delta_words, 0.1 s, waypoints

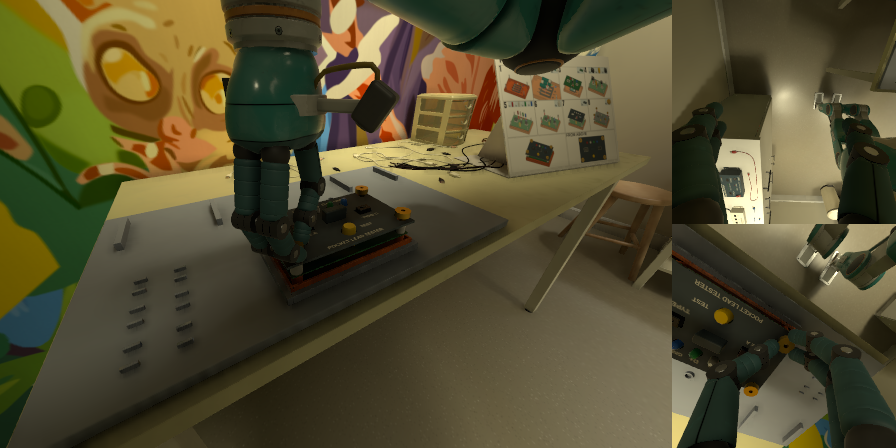R -41 130 190, -1 100 -3, -37 -4 -93, 9, tips 0 -14 145, 12 13 146, -12 12 147. L -557 -180 -146, 0 100 0, 86 0 52, 126, tips 0 75 145, 12 -74 147, -12 -74 147. Base. Head -31 31. Camera 206, 0 51 86, 100 0 0

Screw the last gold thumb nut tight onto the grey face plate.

R right 1 near 1 cw 5 close 9t500503499i500498499m500498499 L right 0 tipaway 0 B500500500 E501500
